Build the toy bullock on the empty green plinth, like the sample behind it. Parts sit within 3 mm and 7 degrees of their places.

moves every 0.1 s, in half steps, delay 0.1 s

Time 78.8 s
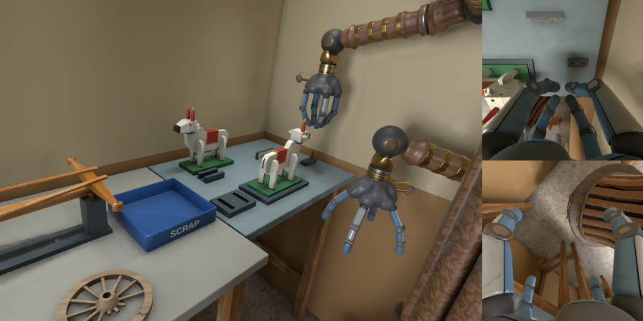C523 R604620428501600500437500422195t500390679i609500679m500609679r391500679e701560393 L581568518499600499499501600021t500520679i520500679m500479679r479500679e640465439

L531576557e468554525
L527578552e466554524
L522578541e462554525
L514572529e464550520
L509562514e475538512
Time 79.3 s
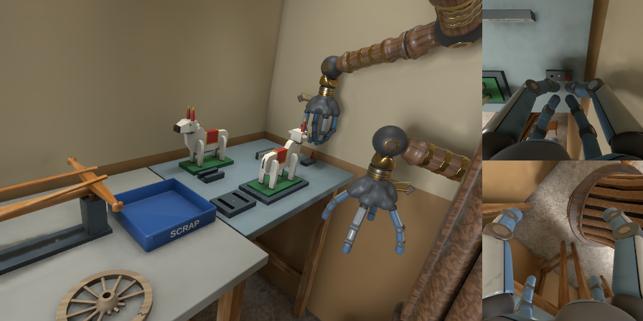C523 R604620428501600500437500422195t500390679i609500679m500609679r391500679e701560393 L588591532499600499499501600021t500520679i520500679m500479679r479500679e631478445

L502548506e480532509
L500532500
L497516499
L497508497
L497502499502500499500
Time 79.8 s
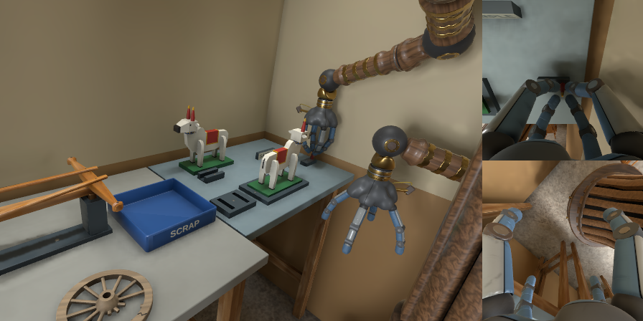C523 R604620428501600500437500422195t500390679i609500679m500609679r391500679e701560393 L588597532500600500499500600021t500520679i520500679m500479679r479500679e628483446

L499498498
hold
Lt500497501i495500500m500504500r505500500
Lt500496501i494500500m500505500r506500500
Lt500495500i494500499m500506500r506500499
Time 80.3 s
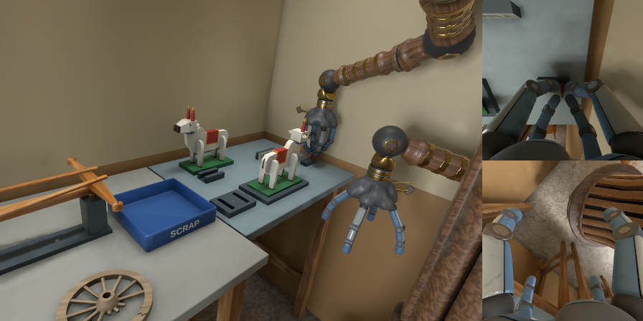C523 R604620428501600500437500422195t500390679i609500679m500609679r391500679e701560393 L589597532500600500499500600015t500517680i516500680m500482679r483500680e629483446

Lt500494499i493500499m500506499r507500499
Lt500494499i494500499m500506499r506500499
Lt500495500i495500500m500506500r505500500
Lt500495500i494500500r506500500
Lt500499499i498500499m500502499r502500499
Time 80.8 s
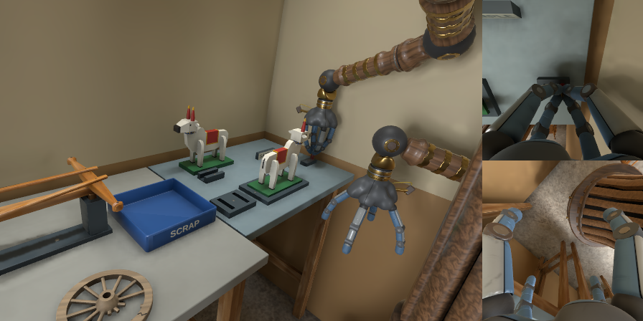C523 R604620428501600500437500422195t500390679i609500679m500609679r391500679e701560393 L588597532500600500499500600004t500511680i511500681m500488680r488500681e629483446

Lt500496497i493500495m500506495r507500495
Li492500495m500507495r507500495
Li493500496
Lm500506497
L499494498
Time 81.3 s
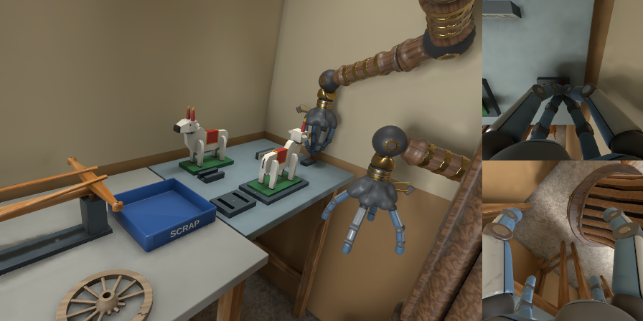C523 R604620428501600500437500422195t500390679i609500679m500609679r391500679e701560393 L588597532500600500499500600003t500511679i511500679m500488679r488500679e629483446

L499484498
L497468497
L494444494
L491424486e518456496
L483410472e526444490
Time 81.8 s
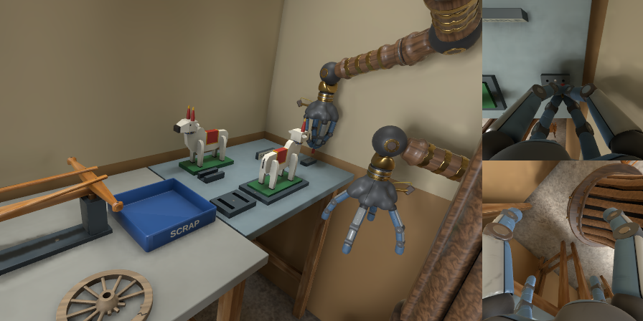C523 R604620428501600500437500422195t500390679i609500679m500609679r391500679e701560393 L588586531500600501499499600003t500511679i511500679m500488679r488500679e632477444

L472406459e527440487
L464410446
L458416440
L451426434
L448432429e515456487
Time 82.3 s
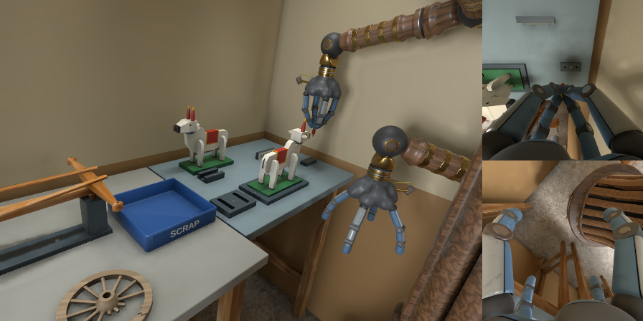C523 R604620428501600500437500422195t500390679i609500679m500609679r391500679e700561393 L578563517500600502499498600003t500511679i511500679m500488679r488500679e641462438

L446436423e513456488
L445442421e510464491
Re500500500 L442450418e504472494
L443458420e501478497
L446470425e500482500
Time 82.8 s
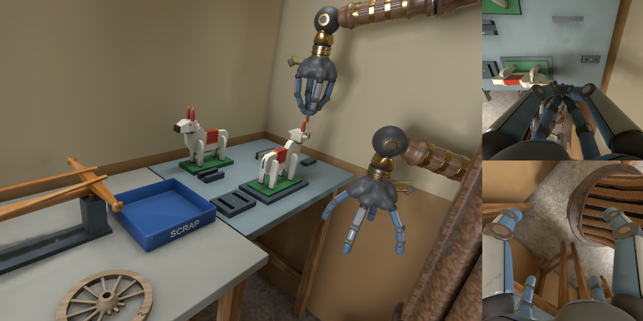C523 R604620428501600500437500422195t500390679i609500679m500609679r391500679e701560393 L563548496500600501499499600003t500511679i511500679m500488679r488500679e644451435

L454484435
L464502453
L475516468
L489518485
L496516495
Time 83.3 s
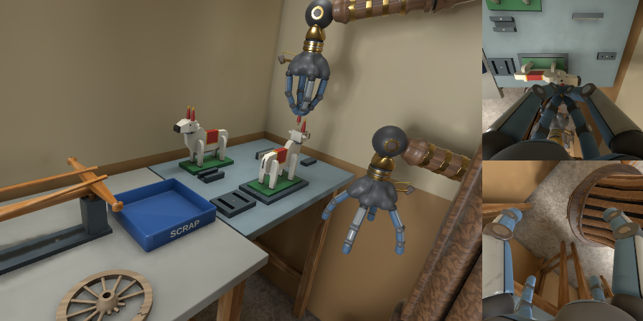C523 R604620428501600500437500422195t500390679i609500679m500609679r391500679e701560393 L556549485500600501499499600003t500511679i511500679m500488679r488500679e643452435

hold
L499502496
hold
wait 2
L497500499
L497504499
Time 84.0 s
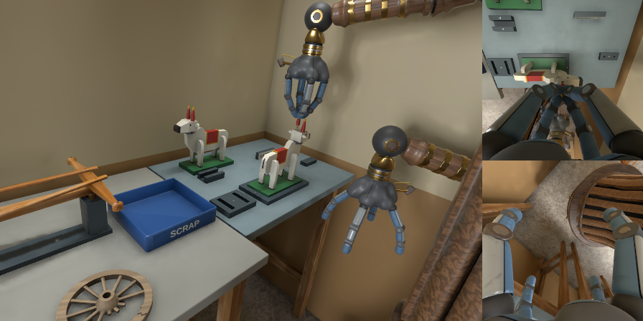C523 R604620428501600500437500422195t500390679i609500679m500609679r391500679e701560393 L555550485500600500499500600003t500511679i511500679m500488679r488500679e643453436

L497508499
L499508498
L499510498
L499510498
L497510499
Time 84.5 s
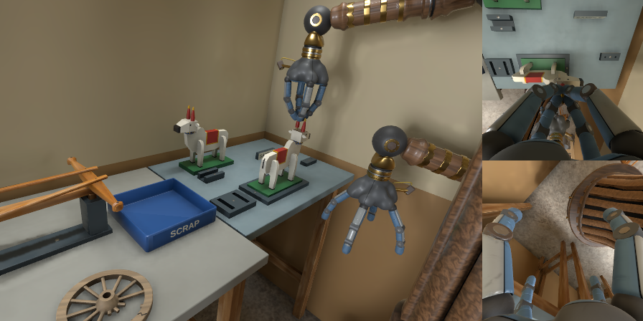C523 R604620428501600500437500422195t500390679i609500679m500609679r391500679e701560393 L555553485500600500499500600003t500511679i511500679m500488679r488500679e643455436

L497510499
L499506496
hold
L499500498
Li492500495m500505497r507499496
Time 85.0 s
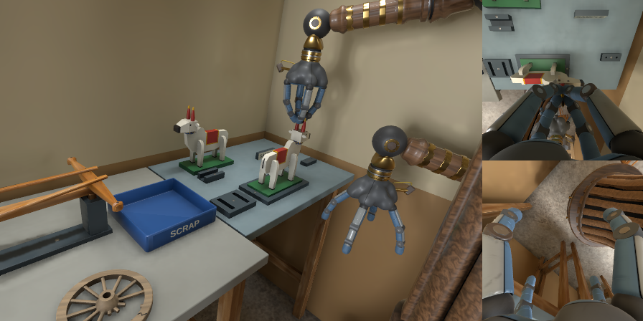C523 R604620428501600500437500422195t500390679i609500679m500609679r391500679e701560393 L555554485500600500499500600003t500511679i511500679m500488679r488500679e643456436

hold
Lt500498499i494500497m500504498r505499497
Lt500499499i498500499m500501499r502500499
Lt500501500i501500500m500499500r499500500
L499500496t500501500i501500500m500499500r499500500
Lt500502500i502500500m500498500r498500500
Lt500503500i503500500m500498500r497500500
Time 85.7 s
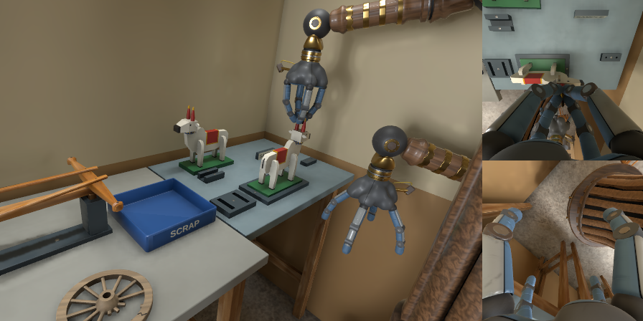C523 R604620428501600500437500422195t500390679i609500679m500609679r391500679e701560393 L555554485500600500499500600006t500512679i512500679m500486679r487500679e643456436

Lt500506500i507500500m500494500r494500500
Lt500506500i507500500r494500500
hold
hold
L499496498t500501500i501500500
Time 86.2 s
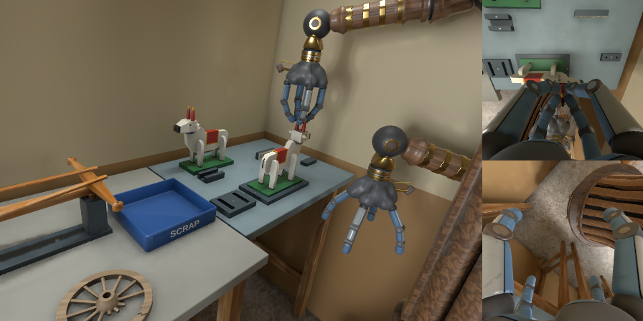C523 R604620428501600500437500422195t500390679i609500679m500609679r391500679e701560393 L555554485500600500499500600019t500519679i520500679m500481679r480500679e643456436

L499488498
L499476496
L499460492e501472497
L503448484e509462489
L515444462
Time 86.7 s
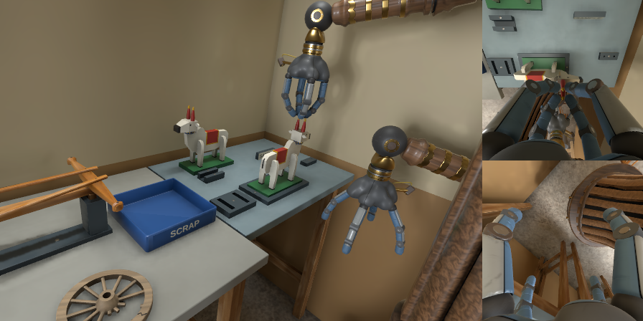C523 R604620428501600500437500422195t500390679i609500679m500609679r391500679e700561393 L556545483500600501499499600019t500520679i520500679m500480679r480500679e644450434

L526444437t500503500i503500500m500497500r497500500
L534452418t500509500i508500500m500491500r492500500
L537458413t500514500i513500500m500486500r487500500e541466430
L536466415t500516500i517500500m500483500r483500500e536466430
L531474421t500512500m500487500
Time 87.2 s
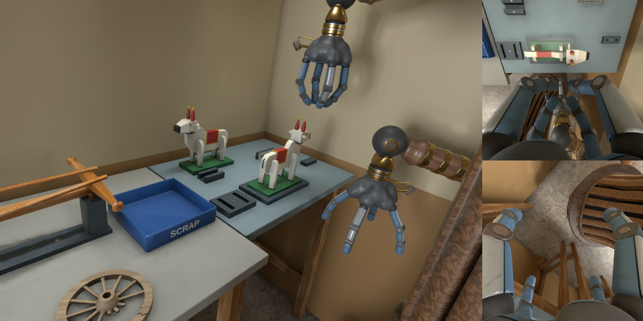C523 R604620428501600500437500422195t500390679i609500679m500609679r391500679e700560393 L565534463500600501499499600045t500533679i531500679m500468678r469500679e655440416

L525482433
L519486448i504500500r496500500
L514492464
L508496479
L501500489
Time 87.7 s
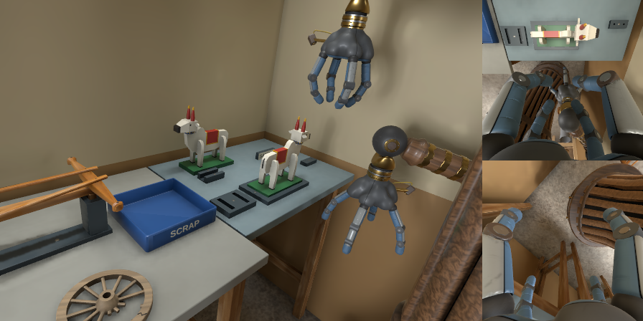C523 R604620428501600500437500422195t500390679i609500679m500609679r391500679e700560393 L570530451500600501499499600059t500540679i540500679m500461679r460500679e660438404

hold
hold
hold
hold
hold
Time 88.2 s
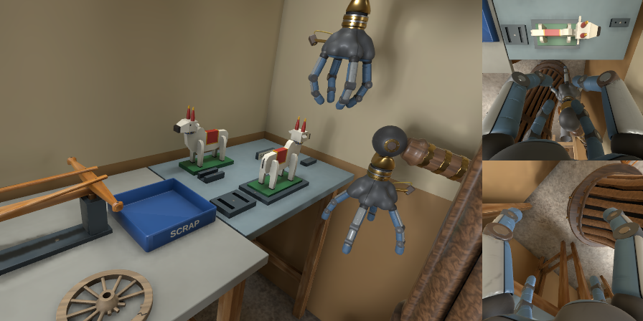C523 R604620428501600500437500422195t500390679i609500679m500609679r391500679e700560393 L570531451500600500499500600059t500540679i540500679m500461679r460500679e660438404

hold
hold
hold
hold
hold
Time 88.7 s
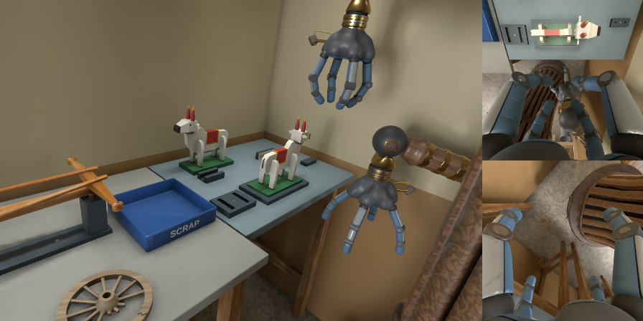C523 R604620428501600500437500422195t500390679i609500679m500609679r391500679e700560393 L570531451500600500499500600059t500540679i540500679m500461679r460500679e660438404

done
